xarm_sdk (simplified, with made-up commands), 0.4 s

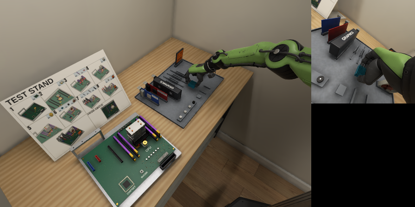R -20 -795 48, 0 0 -100, 35 -94 0, 30, tips 15 24 124, 24 69 125, 6 69 125, -10 42 56. Base. Camera 500 -301 730, -32 -54 -78, -86 51 0
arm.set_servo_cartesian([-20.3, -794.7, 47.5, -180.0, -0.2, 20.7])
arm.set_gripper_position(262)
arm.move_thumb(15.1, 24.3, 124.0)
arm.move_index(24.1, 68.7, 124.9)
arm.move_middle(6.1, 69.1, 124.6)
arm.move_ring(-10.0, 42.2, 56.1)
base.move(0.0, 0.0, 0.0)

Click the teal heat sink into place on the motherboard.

arm.set_servo_cartesian([-7.6, -825.1, 61.3, -185.2, 5.1, 20.5])
arm.set_gripper_position(130)
arm.move_thumb(19.4, 63.1, 107.7)
arm.move_index(20.9, 48.5, 117.9)
arm.move_middle(5.8, 49.5, 116.7)
arm.move_ring(-10.0, 42.3, 56.0)
